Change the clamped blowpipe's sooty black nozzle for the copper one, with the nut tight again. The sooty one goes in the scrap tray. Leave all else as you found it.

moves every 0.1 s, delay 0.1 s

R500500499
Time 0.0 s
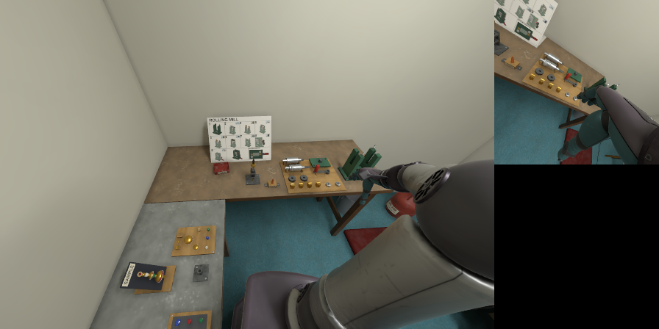C545 R607629344500600500513500599096t515488623i521606624m504606625r487607622l472604602e553531265

B505500500
B518500500
B535500500
B546500500
B547500500
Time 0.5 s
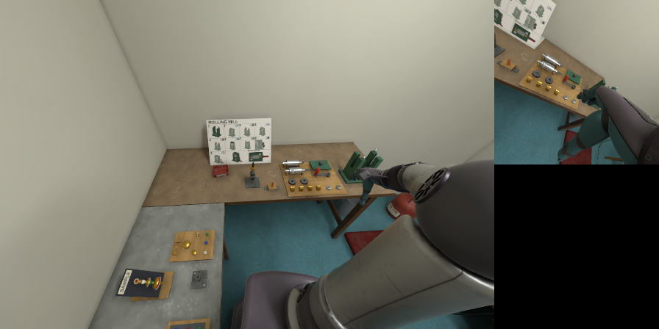C545 R607629344500600500513500599096t515488623i521606624m504606625r487607622l472604602e553531266

B538500500
B522500500
hold
hold
hold
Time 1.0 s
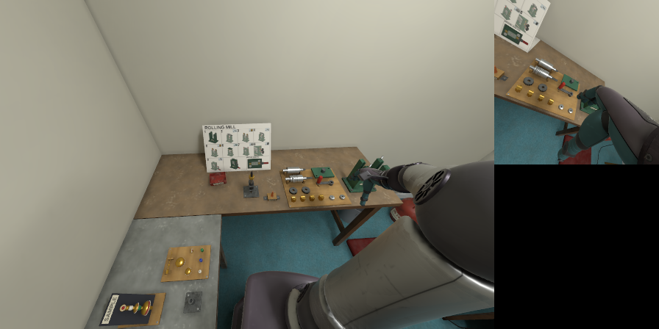C545 R607629343500600500513500599096t515488623i521606624m504606625r487607622l472604602e552531264

hold
hold
hold
hold
hold
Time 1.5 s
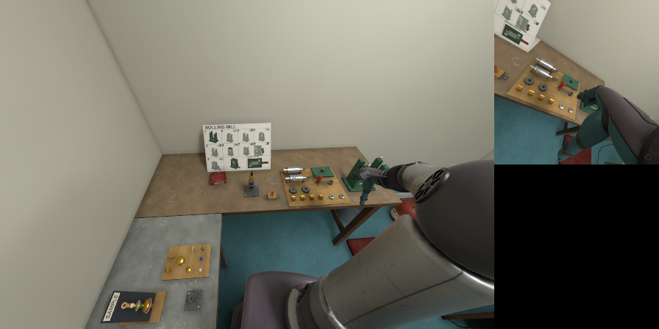C545 R607629344500600500513500599096t515488623i521606624m504606625r487607622l472604602e553531265

hold
Rr500498500
Ri501500500m501500500r500475500l501490505
Ri502500500m502500500r501445484l504460505
Rr502441459l507438484
Ri502500500r503461446l506448457
Rr501487462l503475456
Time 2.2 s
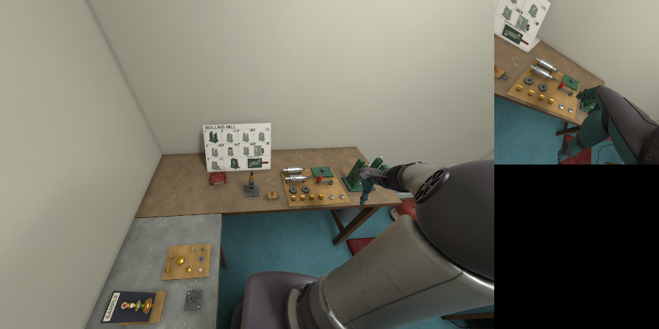C545 R607629344500600500513500599096t515488623i523605624m506606625r489542584l478542588e553531265

Rr501498484l500497475
Rr500500495l500500493
R498500500t500506501i500491501m500493500l501501495
R489500505t500512501i500485501m500488500
R477501510500501500500t500513501i500486500m500488500
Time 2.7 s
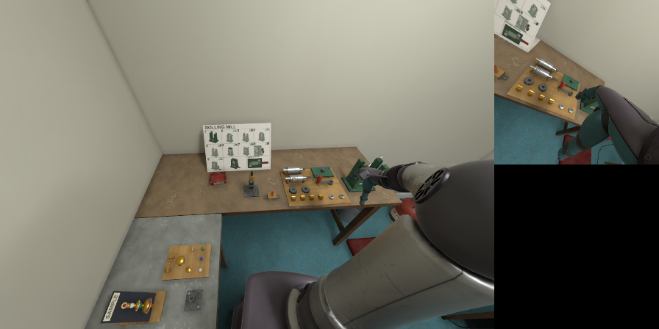C545 R607629344500600500513500599089t515494624i524596626m506600625r490540566l479539560e553531265

R462502518500503500500t500513500i500489500m500488500
R451503523500504500500t500511500i500495500m500489500
R443503527500505500500t500506500i500495500m501495500
R440503528500505500500t500504500m501496500
R439504529500506500500t500508500i500496500m500497500l500500499
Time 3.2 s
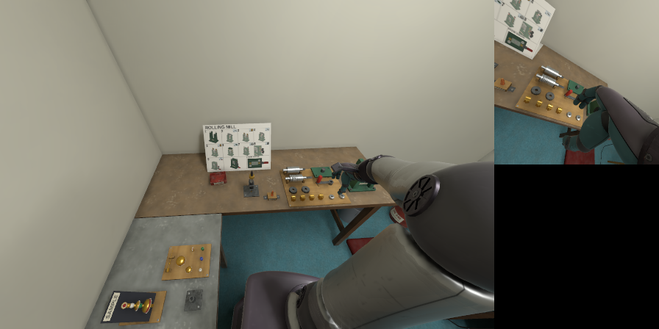C545 R587631354500600499519501598062t515508624i524585625m507587625r490540566l479539560e548530263

R439503529501506500500t500501500i500499500m500499500l500499500
R439503529501507500500i500501500m500499500
R439503529501507500500i500501500
R439503529500507500500i500501500
R439503529500507500500
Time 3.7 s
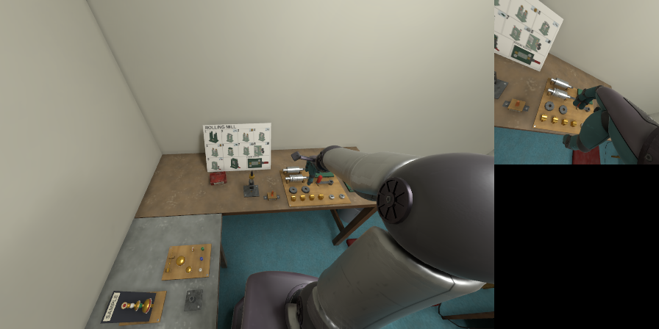C545 R562632366500600499527500596060t515509624i524584625m507585625r490540566l479539560e543530268

R439503529501508500500
R439504529501508501500
R439504529501507501500
R440504528500507501500
R440503528500506500500
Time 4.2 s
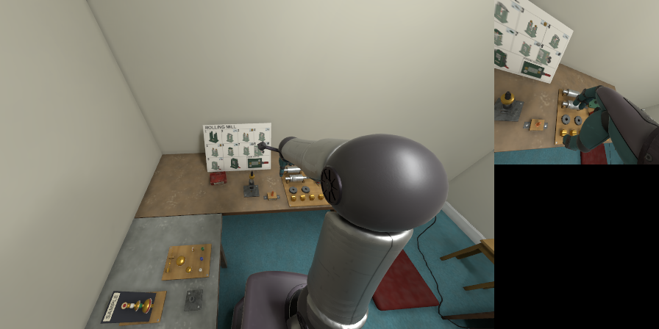C545 R537634379500600500537500593060t515509624i524584625m507585625r490540566l479539560e532534278

R441503528500506500500
R442503527501505500500
R446503525501504500500
R457502520500503500500
R469501514
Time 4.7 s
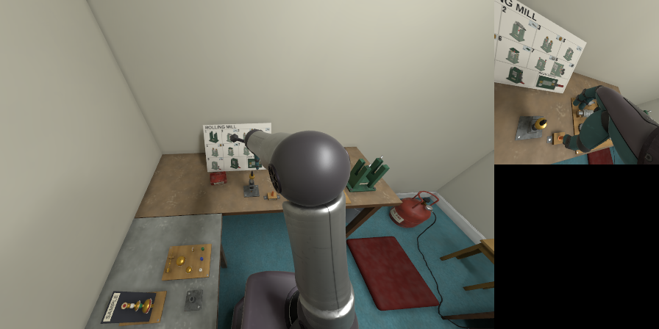C545 R513636390500600500544500590060t515509624i524584625m507585625r490540566l479539560e519540288

R483500507
R493500502
hold
hold
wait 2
R502499498
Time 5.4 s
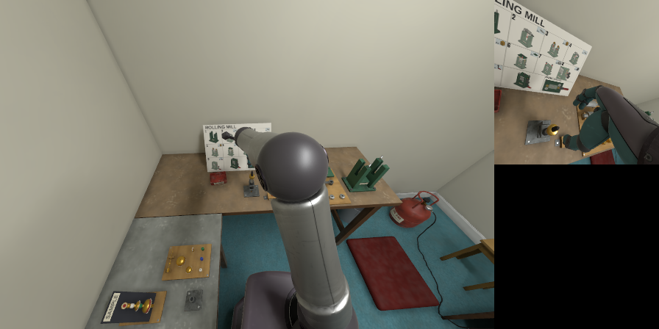C545 R509636392500600499544500590060t515509624i524584625m507585625r490540566l479539560e517542290

R502498498
R502498498
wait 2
R499507496501516500500t500505500i500495500m500495500
R498515494501532500500
R496521494500547500500t500505500i500495500m500495500
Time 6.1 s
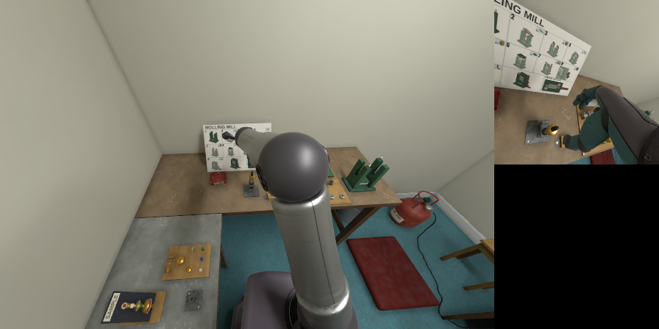C545 R509637392500600500551500586055t515511624i524582625m507582625r490540566l479539560e513544291

R497522495500553500500t500501500i500499500m500499500
R499520496500555500500t500510499i499495500m500495499r500500499l500501499
R500520497500556499500t500502500i500498500m500498500r500500501l500501500
R500519497500556499500t500510499i500494500m500494499r500500499l500500499
R500520498500557500500t500497500i500501500m500501500r500500501l500500501
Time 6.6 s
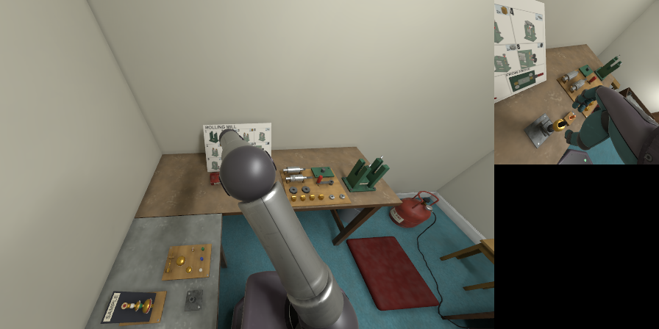C545 R508646391500600500597500526043t515519624i523576625m506577625r490540566l478539559e498560303

R501522498500557500500i500501500
R502524498500554500500
R502528498499542500500
R502530499499527501500
R501525499500514501500
